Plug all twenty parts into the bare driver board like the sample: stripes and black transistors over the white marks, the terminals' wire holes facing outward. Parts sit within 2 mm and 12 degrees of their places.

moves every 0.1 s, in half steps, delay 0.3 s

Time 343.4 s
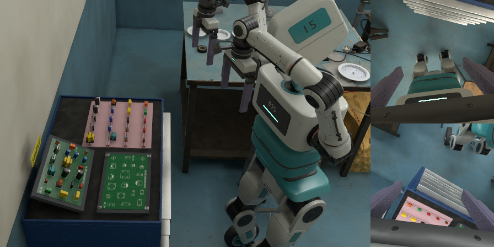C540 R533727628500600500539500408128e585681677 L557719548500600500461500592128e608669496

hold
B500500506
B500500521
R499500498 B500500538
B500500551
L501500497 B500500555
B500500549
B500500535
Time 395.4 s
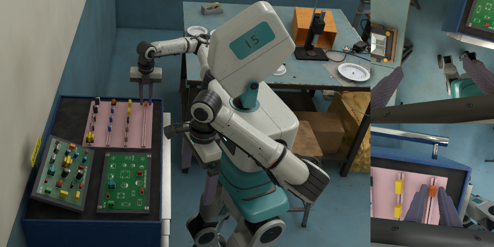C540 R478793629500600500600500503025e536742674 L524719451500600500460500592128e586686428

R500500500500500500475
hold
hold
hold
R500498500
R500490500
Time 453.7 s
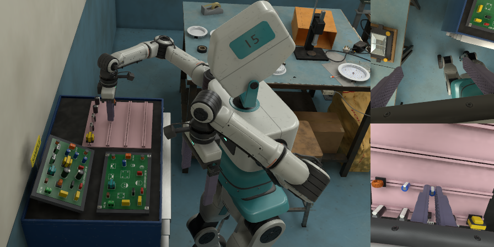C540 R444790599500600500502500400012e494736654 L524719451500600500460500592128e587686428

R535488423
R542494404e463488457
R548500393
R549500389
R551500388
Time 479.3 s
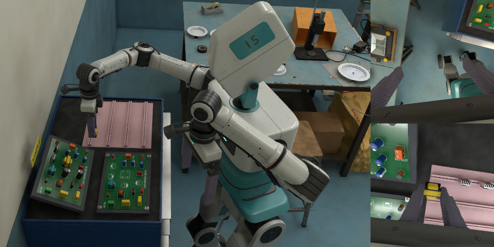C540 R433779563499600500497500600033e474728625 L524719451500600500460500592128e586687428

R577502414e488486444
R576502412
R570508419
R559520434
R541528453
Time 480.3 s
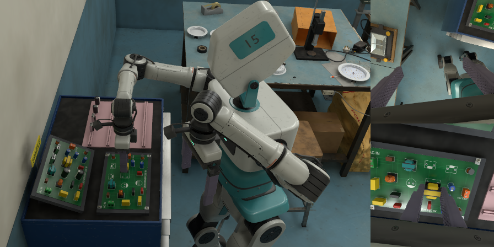C540 R466785525500600500497500600033e469726600 L524719451500600500460500592128e587686428

hold
hold
R499504503
R500508504
R501512502
R500514500
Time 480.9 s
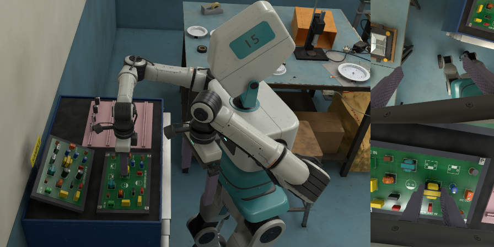C540 R466788525500600500497500600033e469728600 L524719451500600500460500592128e587686428

R500512500
R500508500
R500504500
R500504500
hold
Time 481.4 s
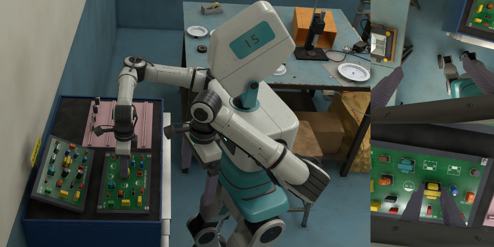C540 R466791525500600500497500600033e468730600 L524719451500600500460500592128e587686428

hold
R500504500500500500510
R500504500500500500507
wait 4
R500494500
R500484500
R500474500
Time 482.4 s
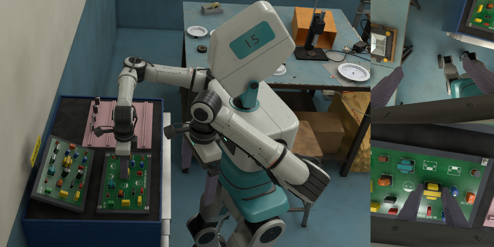C540 R466791525500600500497500600040e468730600 L524719451500600500460500592128e587686428

R498466501
R493470509
R484482524
R468490548
R451496575
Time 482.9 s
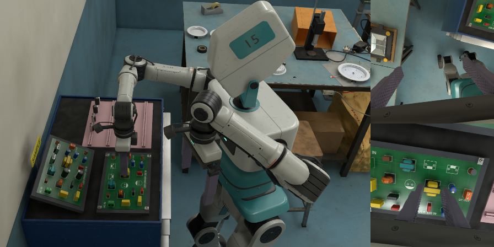C540 R466786525500600500497500600040e469728600 L524719451500600500460500592128e587686428

R437500592
R431502600
R431500605
R429500606
R429500604
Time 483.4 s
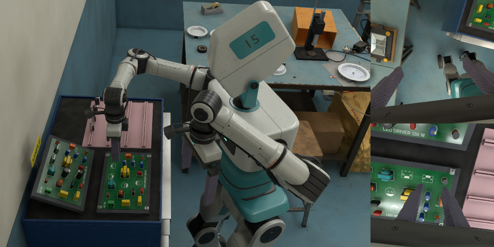C540 R455783541500600500497500600040e471728614 L524719451500600500460500592128e587686428

R430502603e523502549
R436502596e521496541
R445504582
R461506557
R478506531
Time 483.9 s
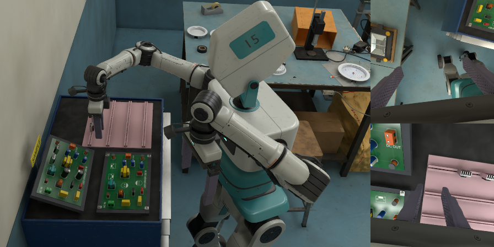C540 R436784570500600500497500600040e477730632 L524719451500600500460500592128e587686428

R489502511
R497500503
hold
hold
hold
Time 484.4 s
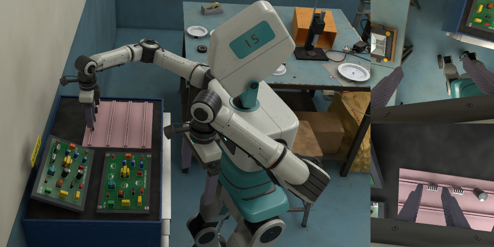C540 R427785584500600500497500600040e479730636 L524719451500600500460500592128e587686428

R499510498
R499518498
R499524498
R500522500
R500518500
R500512500
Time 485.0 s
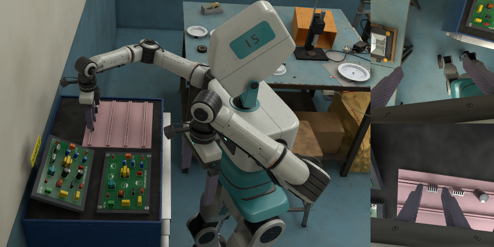C540 R426787584500600500497500600040e479731636 L524719451500600500460500592128e587686428

R500506500
hold
hold
R500500500500500500460
hold
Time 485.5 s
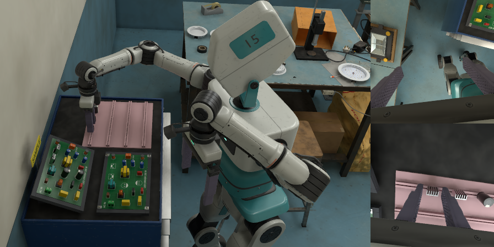C540 R426791584500600500497500600040e479733637 L524719451500600500460500592128e587686428

hold
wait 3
R500498500
R500488500
R500476500
R502464495
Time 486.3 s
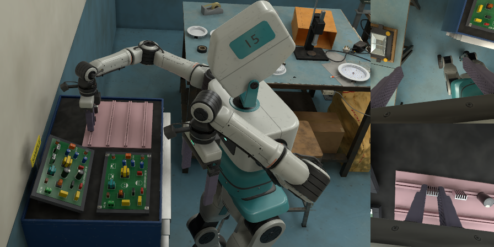C540 R426791584500600500497500600023e479733637 L524719451500600500460500592128e587686428

R506458484
R516466461
R528478436
R536488411
R545496395
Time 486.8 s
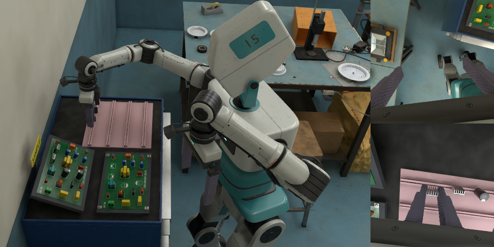C540 R427784582500600500497500600023e479730635 L524719451500600500460500592128e587686428

R548500391
R547500389e478490433
R549500389e482484425
R547502389
R545508395
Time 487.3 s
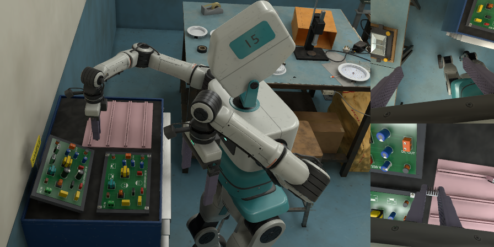C540 R437780558500600501497499600023e473728622 L524719451500600500460500592128e587686428

R542514404
R531520429
R520526455
R510524476
R503516492
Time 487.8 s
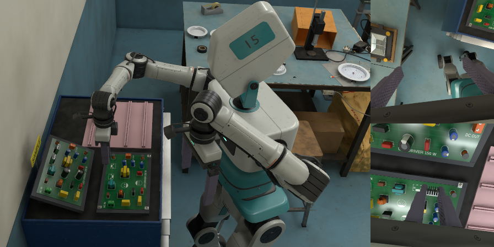C540 R450782528500600501497499600023e469726600 L524719451500600500460500592128e587686428

R500508500
hold
hold
hold
R500502500
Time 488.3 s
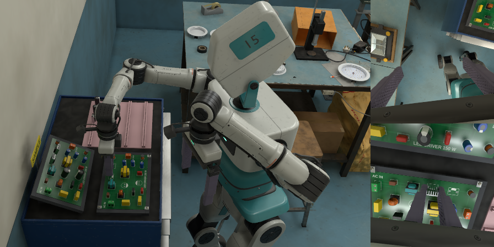C540 R453787522500600500497500600023e469728595 L524719451500600500460500592128e587686428

R498508501
R499512503
R501512502
R500512500
R500510500
hold
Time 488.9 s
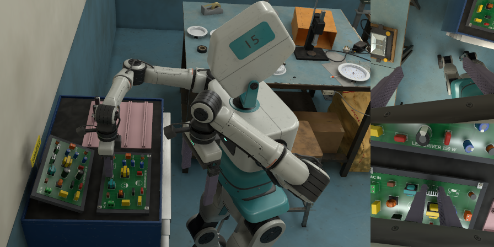C540 R453789522500600500497500600023e468729595 L524719451500600500460500592128e587686428

R500502500
hold
hold
R500502500500500500513
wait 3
R500494500
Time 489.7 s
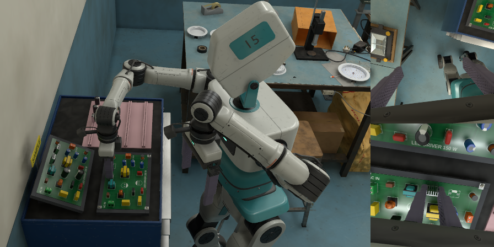C540 R453790522500600500497500600023e468730595 L524719451500600500460500592128e587686428

R500484500
R500474500
R500468500
R499470503
R497482508
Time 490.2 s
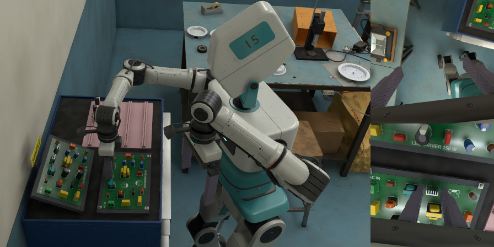C540 R453789522500600500497500600036e468729595 L524719451500600500460500592128e587686428

R489492526
R481496553
R472498579
R464500600
R460502612
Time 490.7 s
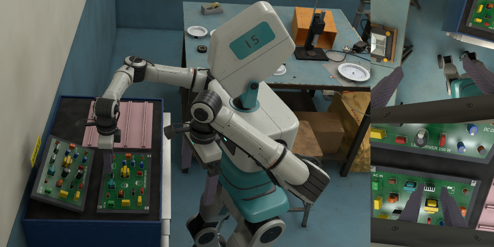C540 R452783525500600500497500600036e469727597 L524719450500600500460500592128e587686428

R461502614
R461500614
R460500612
R460500612
R459500615e533500562
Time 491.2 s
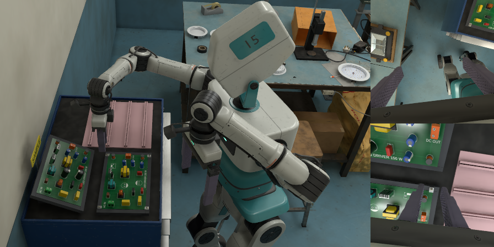C540 R442783552500600500497500600036e472729620 L524719451500600500460500592128e587686428

R460500612
R463500604
R469504587
R478506561500498500500
R487506536
